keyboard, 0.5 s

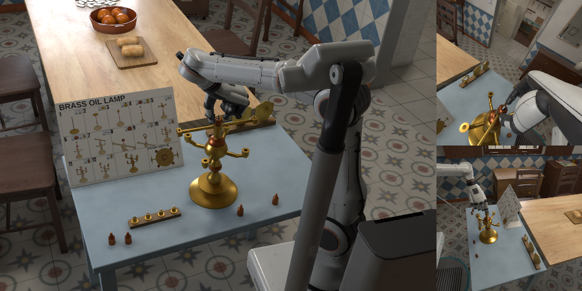R 54 893 1291, -11 98 16, 85 0 52, 17, tips 23 39 176, 22 90 179, 10 64 89, -15 61 80, -31 60 72. Camera 1975, 3 62 79, 100 -5 0

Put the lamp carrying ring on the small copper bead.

> d38 r34 w46 i2 e5 j1 z26 thumb -2 -17 0 index -1 19 -1 middle -1 -3 14 ring 0 -2 11 little 0 -3 8
